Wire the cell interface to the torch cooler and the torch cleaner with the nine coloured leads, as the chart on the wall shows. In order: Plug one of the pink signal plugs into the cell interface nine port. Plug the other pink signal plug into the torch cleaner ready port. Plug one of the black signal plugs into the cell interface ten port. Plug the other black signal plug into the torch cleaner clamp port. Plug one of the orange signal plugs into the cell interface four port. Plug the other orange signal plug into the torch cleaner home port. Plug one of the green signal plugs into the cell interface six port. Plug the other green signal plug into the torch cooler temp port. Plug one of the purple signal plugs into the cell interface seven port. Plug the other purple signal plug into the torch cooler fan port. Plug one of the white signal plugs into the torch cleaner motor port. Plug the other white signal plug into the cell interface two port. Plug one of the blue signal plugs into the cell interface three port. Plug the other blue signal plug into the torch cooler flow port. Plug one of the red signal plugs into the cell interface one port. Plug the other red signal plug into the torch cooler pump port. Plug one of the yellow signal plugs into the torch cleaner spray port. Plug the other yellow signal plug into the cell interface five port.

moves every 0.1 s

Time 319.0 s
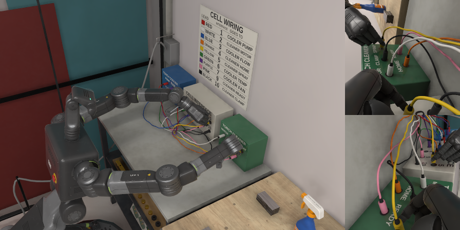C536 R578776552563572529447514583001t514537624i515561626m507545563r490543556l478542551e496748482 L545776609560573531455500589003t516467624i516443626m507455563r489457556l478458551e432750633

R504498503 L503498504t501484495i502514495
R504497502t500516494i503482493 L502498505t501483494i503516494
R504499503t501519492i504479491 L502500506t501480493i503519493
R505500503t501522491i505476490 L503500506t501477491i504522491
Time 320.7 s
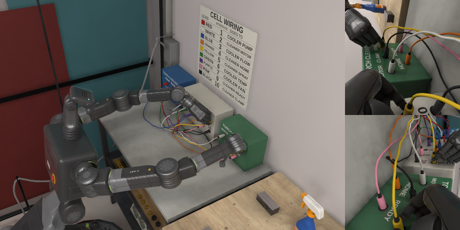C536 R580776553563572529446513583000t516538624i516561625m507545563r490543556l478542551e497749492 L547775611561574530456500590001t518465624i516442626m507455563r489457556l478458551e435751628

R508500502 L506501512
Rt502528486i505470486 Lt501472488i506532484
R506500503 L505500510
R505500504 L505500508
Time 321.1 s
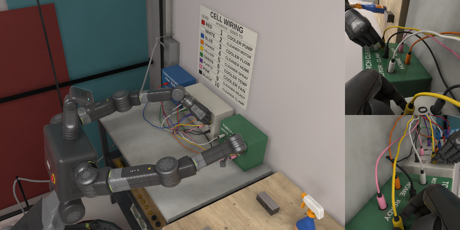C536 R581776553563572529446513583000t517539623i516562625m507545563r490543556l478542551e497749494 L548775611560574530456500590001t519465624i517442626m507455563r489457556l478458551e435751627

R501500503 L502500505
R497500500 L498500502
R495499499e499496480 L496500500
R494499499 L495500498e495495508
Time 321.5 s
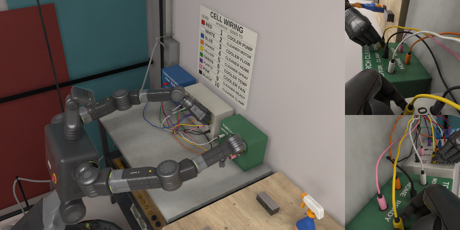C536 R580776553563572529446514583000t516538624i516561625m507545563r490543556l478542551e497748489 L547776611561573530455500589002t517466624i516443626m507455563r489457556l478458551e434751629

R494499500
R495498500
Lt503474488i505528486
Rt505530486i506471487 Lt503472487i505529485
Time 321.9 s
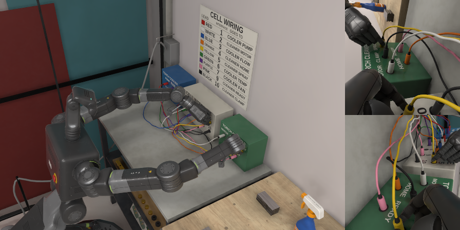C536 R580776553564572529447514583000t515537624i515561625m507545563r490543556l478542551e497747486 L547776610561573531455500589002t516466624i516443626m507455563r489457556l478458551e433750631

Lt504470486i506531484
R497498501t502516495i502485495 L498498500t502484495i503517494
R500498502t499500500i500500499 L501498502t500501500i500501500
R502498503t500499500i500501500 L502498502t500501500i500499500
Rt500499500i500501500 L502499502t499501500i499499500
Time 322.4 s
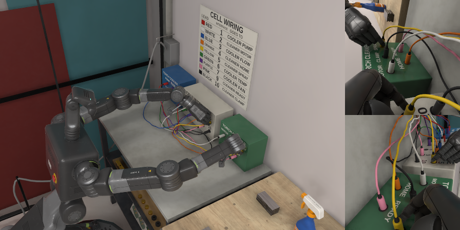C536 R580776553563572529446514583003t515536624i515563625m507545563r490543556l478542551e497748488 L547775611560573531455500589004t517468624i516442626m507455563r489457556l478458551e434750630

R499499501t500498500i500501500 L500500501t499501500i499498500
R496500499t500498500i500502500 L497500500t499502500i499497500
R494498498t500489500i500508500m500499504r500498503l501498502 L494498498t499508500i499490499m500501504r500502504l500501503
R492495496t500488500r500499503l500499502 L492495497t499511500i500489499r500501503
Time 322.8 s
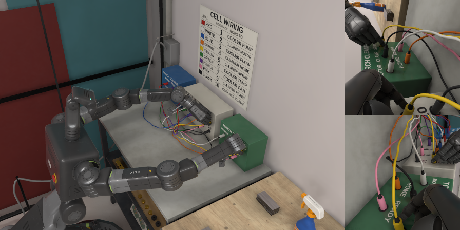C536 R580776553563572529446514583008t515532624i515566625m507544564r490543556l478542551e497748487 L548776611560573531455500589009t516471624i515438626m507455563r490457556l478458551e434750630

R488492494t500491500i500504500m500499507r500498506l500499504 L488492493t499507500i500492499m500501508r500502507l501502506
R482489490i500501500m499500506r500499504l500499503 L482489491t500502500m500500505r500500504l501501503
R475486486m499500506l501498505 L475486487t500499500m500500506r500500504l500500503
R468483482m500500504r500500502 L468483483r500500502l500500502
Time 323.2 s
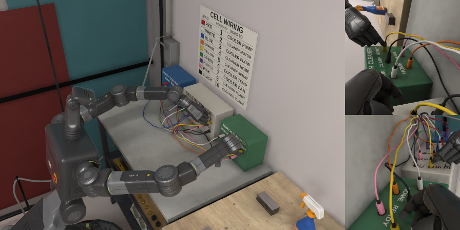C536 R575773550564572529447514583019t515523624i515570626m506543571r490541562l478540556e495746477 L542772607561573531455500589019t515477624i515430625m507456571r490459563l478460556e430747635

R464481481m500500502r500500502l501499503e487491460 L464481481r500500502e479479519
R464480480m500500502r500500502e485491462 L463480481m499500502e479476516
R464480480500500501500r500500502l500500502 L462481482r500500501l501500501
R464481480l500500501 L462481483r500501501
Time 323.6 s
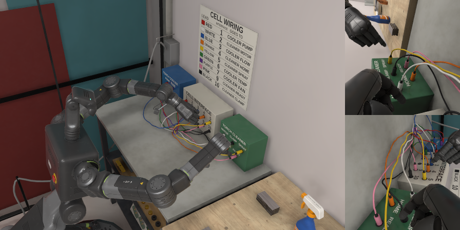C536 R561766542564571529447514584019t515523624i515570626m506543574r490541564l479539559e489743462 L528765600561573531455500589019t516477624i515430625m506456574r490459564l478460558e421738643

R465481481 L463481485
R466481482r500499501 L464481488r500501501l500501501
R471482485 L468484491
R478486488e490498485 L475487494e486488505
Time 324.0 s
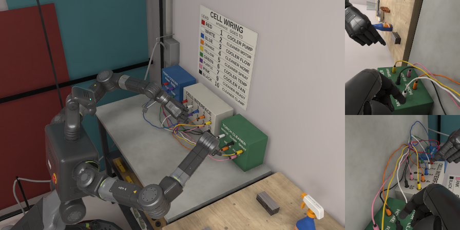C536 R550760536564572529447514584019t515523624i515570626m506543574r490541566l478539560e483743451 L517759596561573531455500589019t516477624i516430625m506456574r490460566l478461559e413732647

R486492493 L484492497
R493496497
L497499500
hold
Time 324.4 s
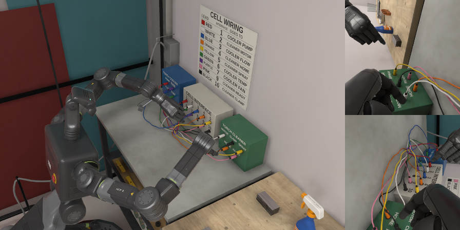C536 R545757534563572529447514584019t515523624i515570626m506543574r490540566l478539560e481743449 L511757595561573531455500589019t516477624i516430625m506456574r490460566l478461560e411730648

hold
hold
hold
R498498501
R497498502 L499498500
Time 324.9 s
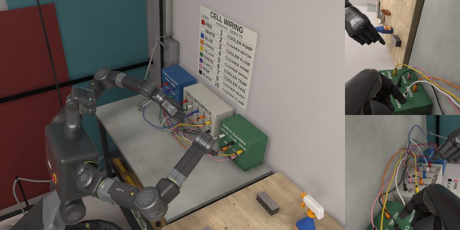C536 R545757534563572529447514583019t515523624i515570626m506543574r490540566l478539560e481743449 L511757594561573531455500589019t516477624i516430625m506456574r490460566l478461560e411729648

hold
L498498500
hold
hold
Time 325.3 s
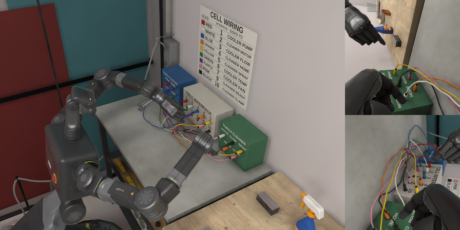C536 R545757534563572529447514583019t515523624i515570626m506543574r490540566l478539560e481743449 L511757594561573531455500589019t516477624i516430625m506456574r490460566l478461560e411729648

hold
hold
hold
hold
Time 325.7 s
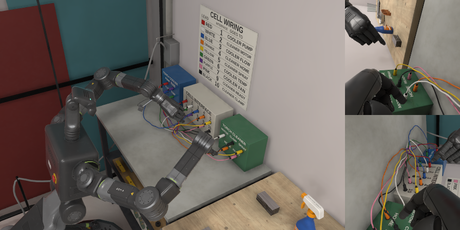C536 R545757534563572529447514583019t515523624i515570626m506543574r490540566l478539560e481743449 L511757594561573531455500589019t516477624i516430625m506456574r490460566l478461560e411729648

hold
hold
hold
hold
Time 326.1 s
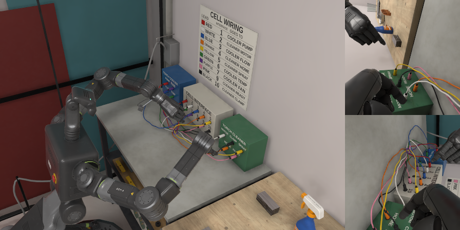C536 R545757534563572529447514583019t515523624i515570626m506543574r490540566l478539560e481743449 L511757594561573531455500589019t516477624i516430625m506456574r490460566l478461560e411729648

done
